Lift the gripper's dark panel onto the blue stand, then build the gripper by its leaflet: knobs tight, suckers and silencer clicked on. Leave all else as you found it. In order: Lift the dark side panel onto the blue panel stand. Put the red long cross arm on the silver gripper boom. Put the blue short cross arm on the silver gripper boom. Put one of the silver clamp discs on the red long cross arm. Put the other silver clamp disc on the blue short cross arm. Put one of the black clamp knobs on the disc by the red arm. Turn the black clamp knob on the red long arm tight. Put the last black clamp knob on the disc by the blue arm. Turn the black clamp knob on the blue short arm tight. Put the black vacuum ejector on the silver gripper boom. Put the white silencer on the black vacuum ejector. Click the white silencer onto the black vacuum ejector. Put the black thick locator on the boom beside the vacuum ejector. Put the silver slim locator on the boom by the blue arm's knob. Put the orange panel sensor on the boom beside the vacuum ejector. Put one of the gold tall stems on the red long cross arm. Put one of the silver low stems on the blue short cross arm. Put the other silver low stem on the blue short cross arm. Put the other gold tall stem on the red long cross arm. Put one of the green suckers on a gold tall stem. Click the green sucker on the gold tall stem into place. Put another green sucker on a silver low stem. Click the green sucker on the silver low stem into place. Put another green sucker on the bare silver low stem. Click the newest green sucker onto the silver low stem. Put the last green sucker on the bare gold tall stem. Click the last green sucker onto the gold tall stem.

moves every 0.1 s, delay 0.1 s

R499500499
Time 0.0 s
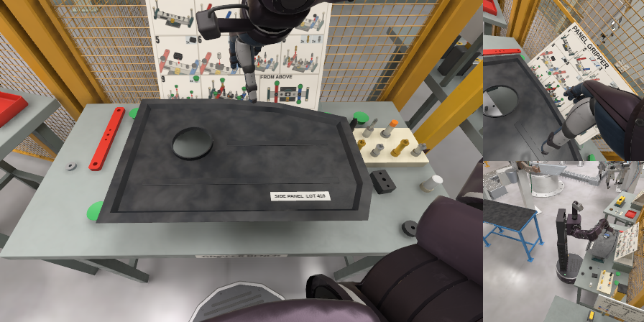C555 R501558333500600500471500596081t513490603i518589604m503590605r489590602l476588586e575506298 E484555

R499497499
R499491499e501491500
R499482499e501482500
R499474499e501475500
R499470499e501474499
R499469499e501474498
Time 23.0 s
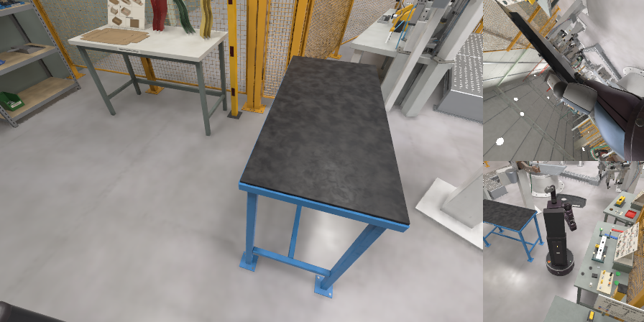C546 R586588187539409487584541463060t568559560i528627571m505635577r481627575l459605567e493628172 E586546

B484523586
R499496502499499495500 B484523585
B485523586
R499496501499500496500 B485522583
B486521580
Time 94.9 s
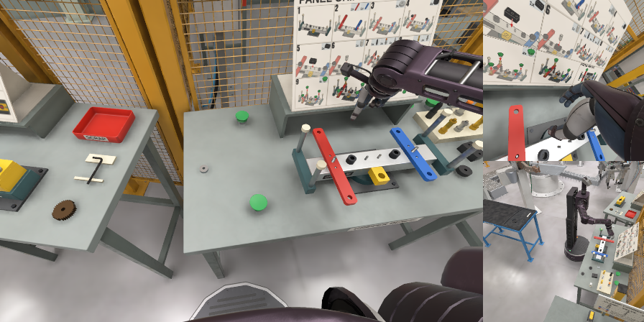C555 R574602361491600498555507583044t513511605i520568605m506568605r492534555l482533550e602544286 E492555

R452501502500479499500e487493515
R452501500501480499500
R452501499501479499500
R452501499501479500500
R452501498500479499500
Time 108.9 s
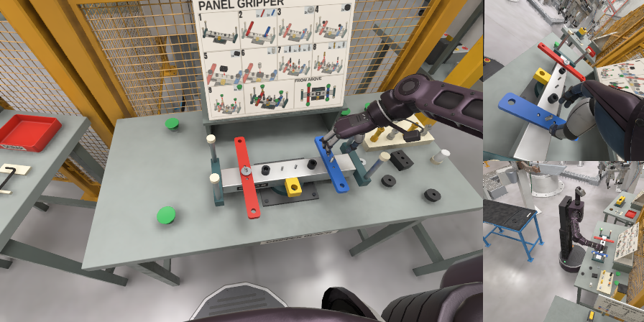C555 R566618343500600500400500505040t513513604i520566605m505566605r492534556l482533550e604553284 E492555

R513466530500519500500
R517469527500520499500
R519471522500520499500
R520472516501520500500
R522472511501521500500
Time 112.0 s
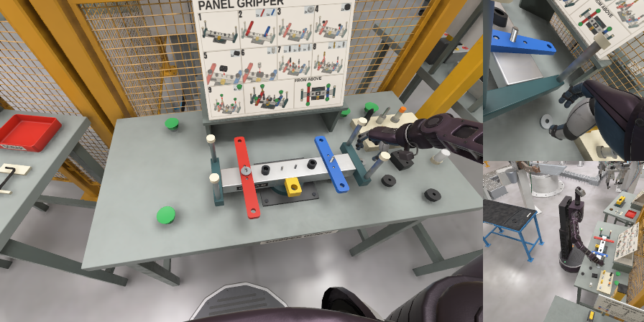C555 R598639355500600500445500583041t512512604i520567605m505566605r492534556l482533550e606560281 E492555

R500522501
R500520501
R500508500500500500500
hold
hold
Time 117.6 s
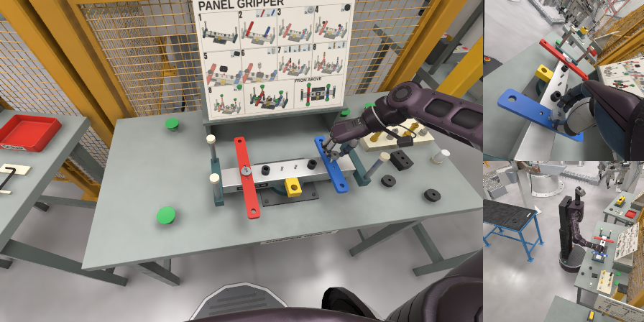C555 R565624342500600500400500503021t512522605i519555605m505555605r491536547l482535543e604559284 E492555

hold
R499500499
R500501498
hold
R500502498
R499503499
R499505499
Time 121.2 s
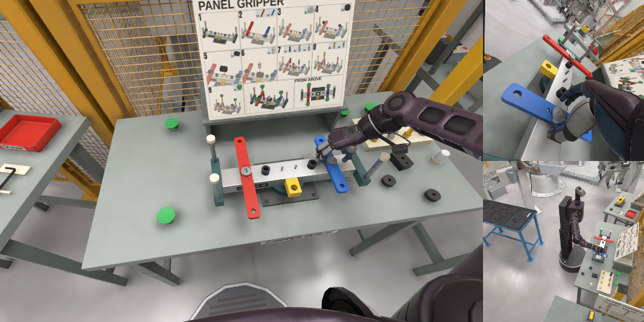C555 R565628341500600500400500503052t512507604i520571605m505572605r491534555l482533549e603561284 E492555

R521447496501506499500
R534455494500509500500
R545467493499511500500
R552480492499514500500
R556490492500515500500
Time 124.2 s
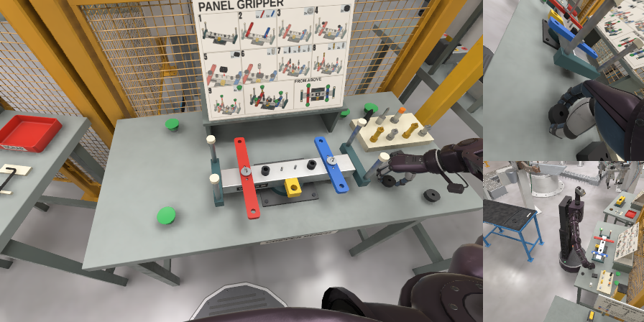C555 R613649336500600500411500545034t512514605i520560606m505560605r491534556l482533550e603572281 E492555

Rt501517496i499492498m499493498
Rt501517497i499491498m500492498l501500498
Ri499490498r500500498l501500498
R498488499r500500498e507495492
R497467500t502518496r500500498l500500498
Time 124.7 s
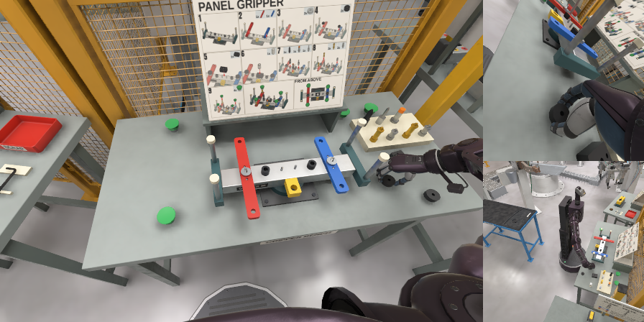C555 R613649336500600500411500545030t512517604i520559605m505560605r492534552l483533547e602572281 E492555

R495449501500499500500r500500498l500500498
R491442502500498501500t502519495m499492497r500500498
R484445505500496501500r500501498l500500498
R478448508500495500500
R469454511500493500500
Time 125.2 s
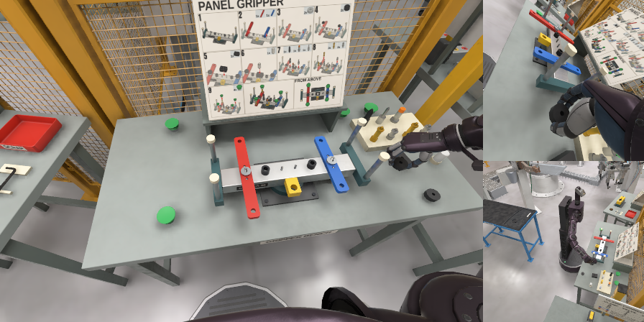C555 R609625338500600500409500542030t512517604i520559606m505559605r492534549l482533544e610560273 E492555

R461463512499491500500i498490497r500501499l500501499
R453473514500489501500
R448483514500487501500
R444492512500486501500e490500522
R443498510500486500500t503518496r500501499l500501500e489500522
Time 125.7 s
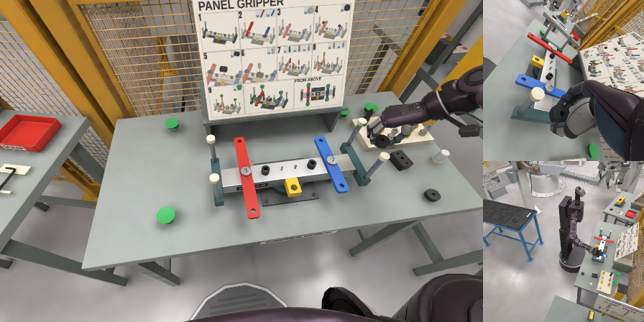C555 R591611343500600500404500528030t512517604i520559605m505559605r492535548l482534543e609556275 E492555

R443501508500486500500
R443502505500486500500
R442501503500486501500
R442501500500486500500
R443501497500486500500
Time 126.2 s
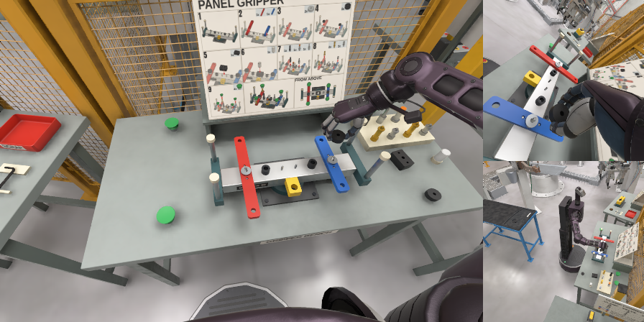C555 R560611347500600500400500501030t513517604i520559605m505559605r492536547l482535543e603557286 E492555

R442501494500485500500e481502522
R443502491500486501500t501519496e480502522
R443501489500486501500e479502521
R444502487500486500500e478504520
R444502485500486500500e475505521
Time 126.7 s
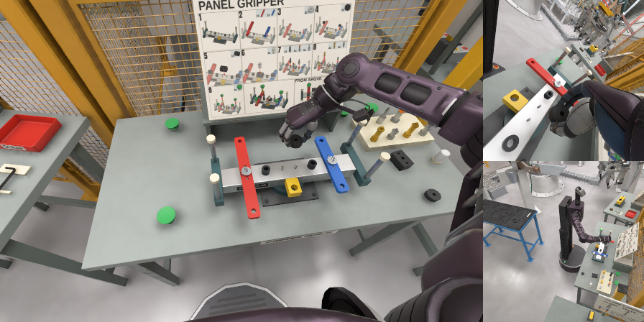C555 R533612343500600500403500477030t513517605i520559605m505559605r492536547l482535543e593559297 E492555

R445503482500486500500e474505520
R446504480500487501500e473505519
R452509480500488501500
R462517483500491500500
R475518487500494500500
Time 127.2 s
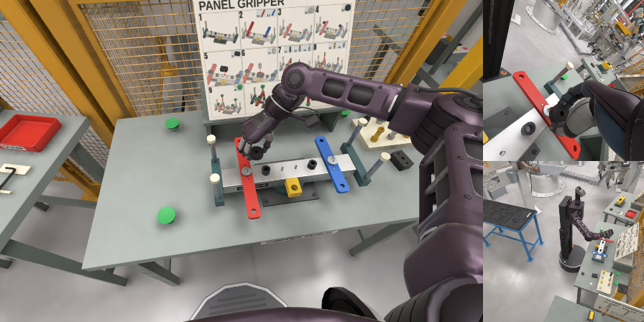C555 R508615335500600500410500456030t513517605i520559605m505559605r492536547l482535543e580562307 E492555

R488510494
Rt500519495
R500500499
hold
hold
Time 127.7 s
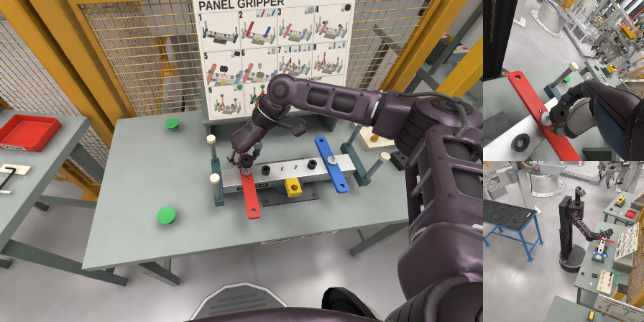C555 R503619333500600500412500453030t511517605i520559605m505559605r492536547l482535543e575565309 E492555

R499499499
R499500498
R500502498501499500500
R500505497
R500506497t503519496
R499505497
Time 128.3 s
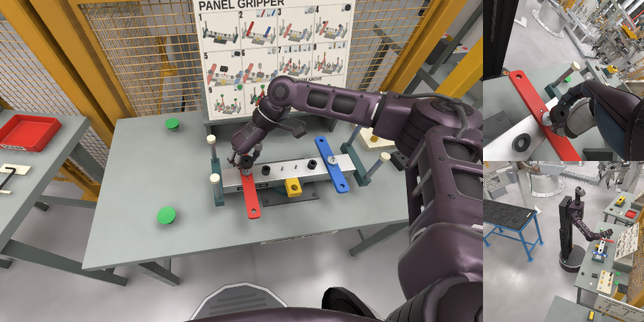C555 R504620332500600500412500452030t511517604i520559605m505559605r492536547l482535543e576565309 E492555

hold
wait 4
R500500499
R500500498
hold
hold
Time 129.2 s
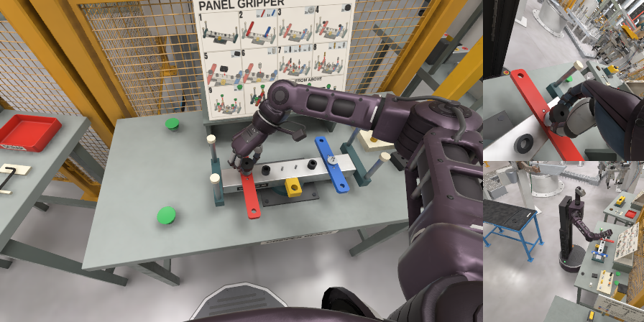C555 R504622332500600500412500452030t512517605i520559605m505559605r492536547l482535543e576566308 E492555

R499500499
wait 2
R499500499
R499501499500500499500
R499503500
R499505500
R499504499
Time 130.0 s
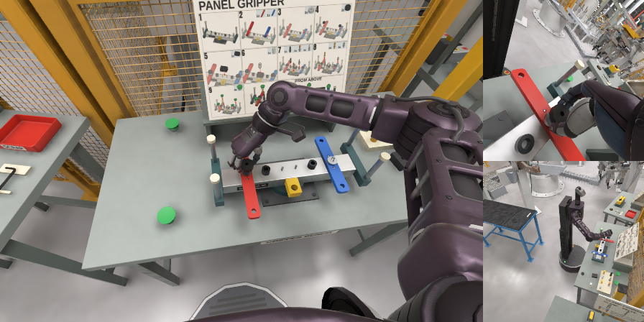C555 R504623332501600500412501452030t512517605i520559605m505559605r492536547l482535543e576566309 E492555

hold
hold
R500502499
R500504499
R499504499
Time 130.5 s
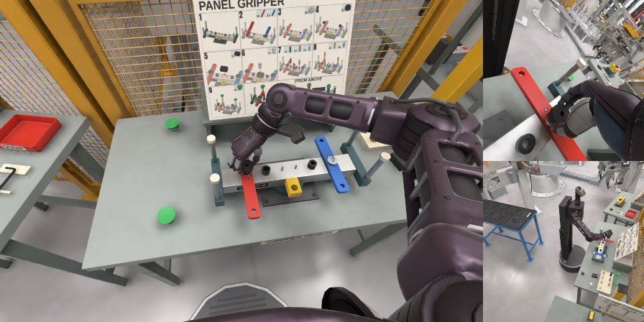C555 R504624332501600500412501452030t512517605i520559605m505559605r492536547l482535543e575567308 E492555

hold
hold
hold
R499499500500520500500e513495494
R498499501501539500500
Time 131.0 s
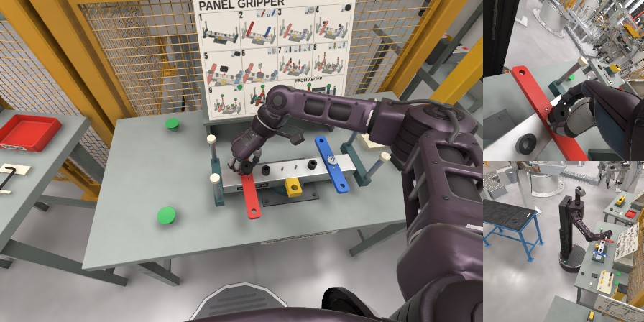C555 R504625332501600500411501454029t512517605i520559605m505560605r492536547l482535543e575568308 E492555

R499499501501549501500
R499499501501548501500
R499500500500548501500e516502488
R499500500500548501500
R499500500500550501500
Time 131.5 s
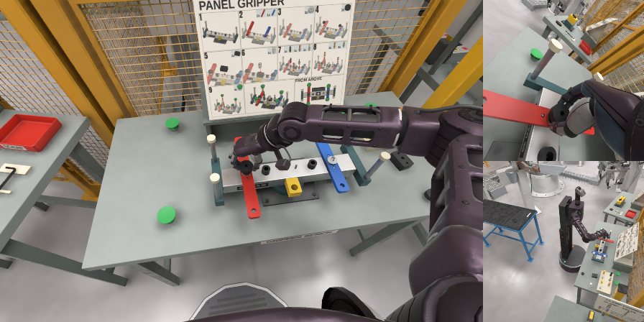C555 R503625332501600500405501530029t513517605i520559605m505560605r492536547l482535543e585565303 E492555

R499499501500551501500
R499498502501539501500
R499498502501520501500
hold
R499499501
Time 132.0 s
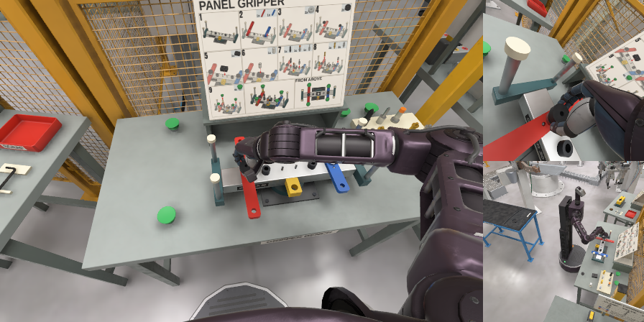C555 R503625332500600500438500579029t513517605i520559605m505559605r492536547l482535543e584573301 E492555

hold
Rt501513497i499494499m500495499
Rt500503500i500499500m500499500
Rt500498500i500502500m500501500
Rt500497500i500504500m500504500
Rt500494500i500507500m500507500r500500501l500500501
Rt500494499i500507500m500507500l501498502
Rt500496499r500498505l501497503
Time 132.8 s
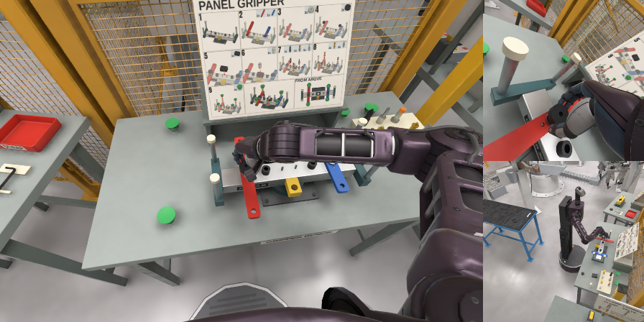C555 R503625333500600500438499579038t513512605i520563605m505563605r492536547l482535543e584573301 E492555

Rt500500499r500499503l500499503
Rt500501500l500500503
Rr500500502l500499502
R499500499500499500500t500501500l501499502
R499500499500494499500
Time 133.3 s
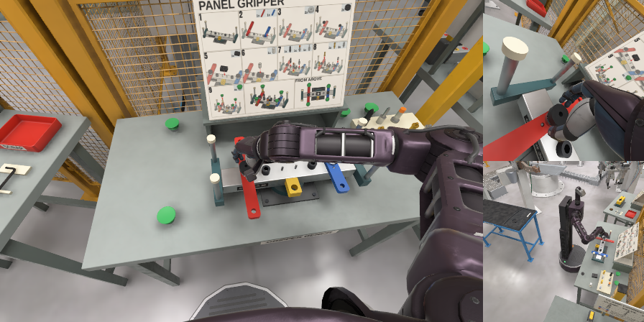C555 R503625333500600500438499579045t513510604i520568605m505568605r492534552l482532548e584573301 E492555

R504500499500491499500r500500502l500501502
R516500500l500500501
R526500500l500500501
R527499496r500500501
R521500489
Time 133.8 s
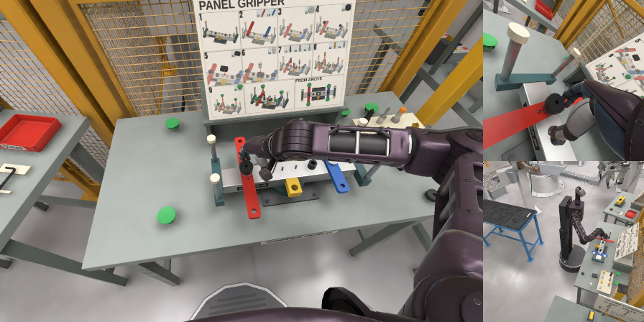C555 R510625333500600500432500573047t513511604i521572605m505568605r492534554l482532550e589571298 E492555

R512500481500499500500i499494500
R502500475i500493500
R486500470i501492500
R472500470i502495499
R467501483i502502500
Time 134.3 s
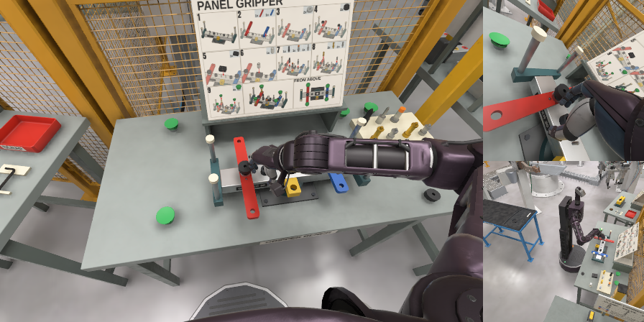C555 R512625324500600501432499574041t513511604i518563605m503565605r492534555l482532550e593570293 E492555

R469503498i501503500m502507501e479508517
R478503512i501503501m502511503e482502515
R488503520m502513503e488498511
R501502526i500502500m501513503e498495504
R512501527500501500500i500501500m500510502e505492499
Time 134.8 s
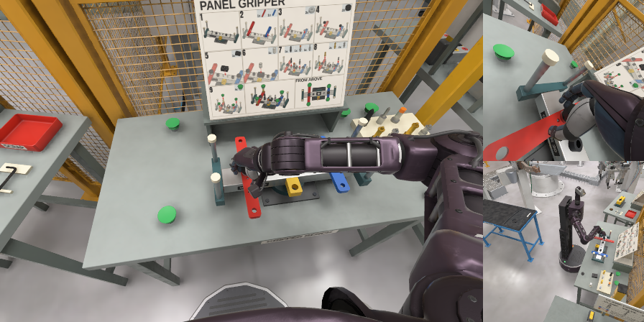C555 R503625325500600501431500572044t513511604i520567606m507568605r492534555l482532550e586574300 E492555

R521500522
R524500512m498498499
R523500502m499494499
R519500491i498493500m499494499
R512500482i499492500
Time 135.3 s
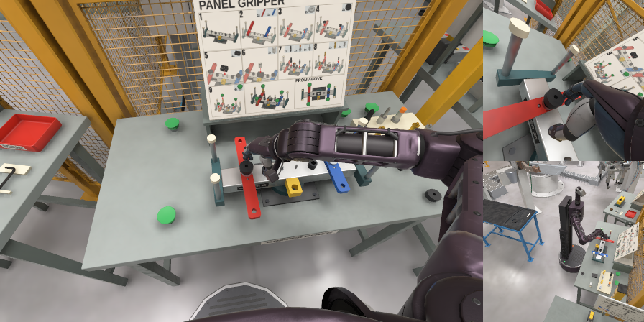C555 R512625332500600501432499573049t513510604i520574605m506571606r492534555l482532550e591570296 E492555

R502500475i499490500
R486500470
R473500471i501495500
R468501484i502501500
R469503497i502503500
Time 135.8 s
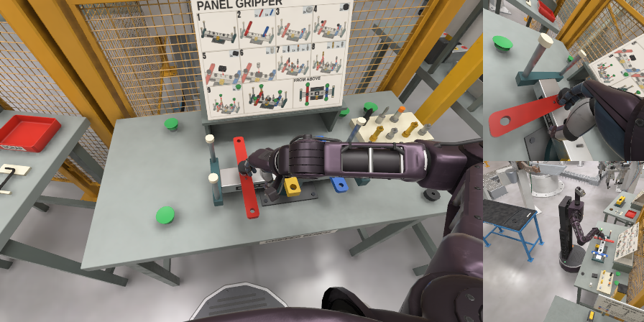C555 R509625322500600501432499574039t513510604i518563605m503560604r492534555l482532550e592572294 E492555

R477504511i501505500m502511502
R487504520m501514502
R501502526m500513502e498492505
R512500527m499510501
R521500522m499504501
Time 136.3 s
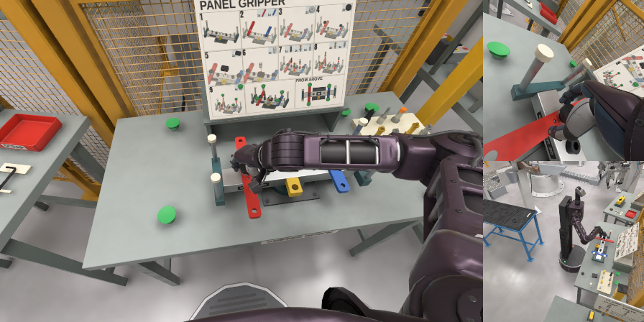C555 R504625328500600501431500573047t513511604i520568605m507573605r492534555l482532550e586574300 E492555

R524500513m499498500
R524500502m499495500
R519500491i499494500m499494499
R512500481i499493500
R502500475i500492500
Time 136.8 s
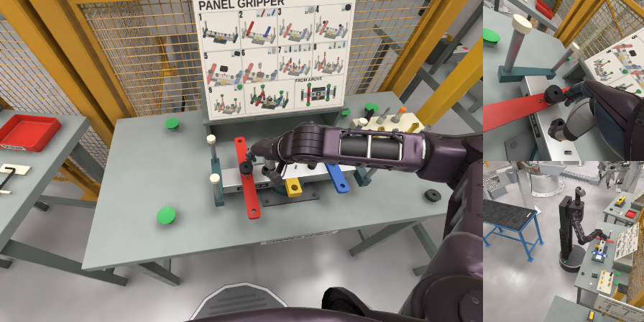C555 R513626332500600501432499573049t513510604i520573605m505571605r492534555l482532550e593570295 E492555

R485500470i501492500m500499500
R472501471i502495500
R468501484i502501500
R469503497i501503500m502507502
R477503512i501504500m502511503e482503515
